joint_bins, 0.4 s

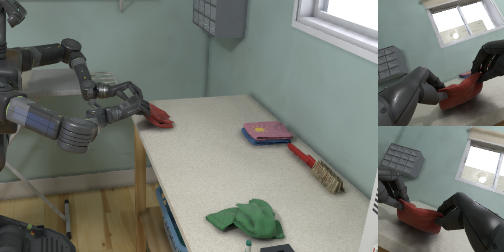R joints 86 46 -101 120 -26 -57 120, 565 -63 944, 70 44 -56, 62 1 78, 3, tips 15 37 126, 22 57 126, 4 53 127, -13 47 122, -28 49 110. L joints 95 42 -111 120 -24 -64 127, 564 54 943, 71 -41 -57, -62 0 -78, 2, tips 15 -35 126, 22 -53 126, 3 -52 126, -13 -47 122, -28 -49 109. Torso joints 213. Base. Camera 252 -1758 1638, 26 88 -40, 96 -27 3

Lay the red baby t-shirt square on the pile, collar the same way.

144 127 134 127 162 134 116 0 128 128 128 128 128 128 128 128 128 128 128 128 128 128 128 143 129 135 126 157 140 120 0 128 128 128 128 128 128 128 128 128 128 128 128 128 128 128 128 128 128 128
